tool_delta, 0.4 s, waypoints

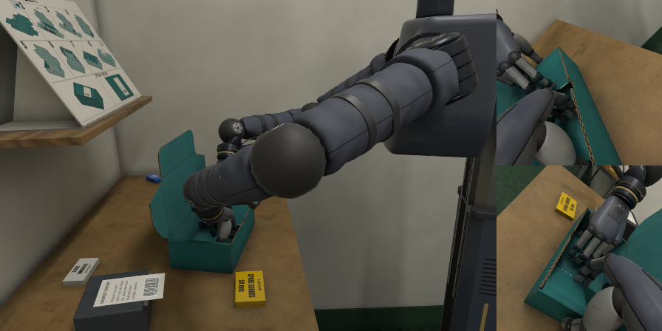R -68 436 942, 0 100 0, -23 0 -97, 54, tips 15 13 124, 24 81 125, 6 82 125, -10 40 66, -22 39 59. L -72 471 802, -1 100 1, -18 1 -98, 71, tips 16 -3 124, 21 -87 125, 4 -89 125, -12 -90 122, -28 -92 108. Base. Camera 487, -1 31 95, 100 4 0

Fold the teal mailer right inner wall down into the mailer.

R496500508501485500489t500508500i500496500m500497500r500500498l501500499 L502502514502501500498t499497500i500498500m500500500r500499500l500500500 B500500500
